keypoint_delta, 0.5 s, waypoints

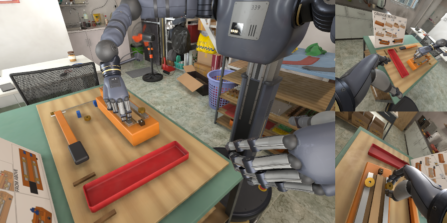R -157 343 520, 0 100 1, 34 1 -94, 19, tips 15 28 125, 24 62 126, 6 63 125, -11 43 56, -22 42 51. L 148 185 214, -19 57 80, 92 -18 34, 96, tips 15 12 123, 21 -106 124, 4 -106 125, -13 -107 122, -28 -104 102. Base. Camera 441, -2 54 84, 100 3 0

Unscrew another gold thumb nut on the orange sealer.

R499501501490500467510500528t500514496i499494498m501496499r500500500l501500500 L500501499 B500500500
